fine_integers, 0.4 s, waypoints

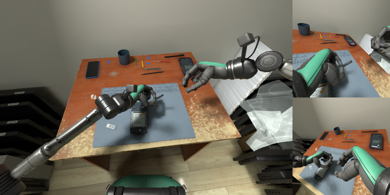R 458 -144 930, -28 72 -64, 96 22 -17, 19, tips 15 16 124, 21 49 123, 4 50 122, -9 33 67, -19 34 62. L 459 -42 833, 0 -80 -60, -100 0 0, 0, tips 18 -36 106, 19 -53 108, 7 -44 67, -10 -41 61, -21 -40 55. Base. Head 0 44. Camera 147 0 1258, 60 0 -80, 0 -100 0
45777,-14425,92969,-15185,-17526,-5110,1876,1495,1604,12448,2107,4914,12273,427,5045,12189,-871,3285,6701,-1949,3374,6231,45877,-4184,83318,16697,-16692,8321,0,1766,-3574,10603,1904,-5263,10825,653,-4418,6744,-969,-4105,6069,-2105,-4015,5483,0,0,0,25,7664

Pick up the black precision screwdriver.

46612,-8798,88917,-15718,-18020,-4245,1843,1498,1545,12445,2108,4908,12273,445,4985,12139,-875,3195,6782,-1897,3340,6252,45924,-4157,83290,16699,-16688,8316,21,1783,-3778,10491,1942,-5056,10698,647,-4431,6686,-976,-4103,6069,-2065,-4018,5494,1,5,3,38,7662
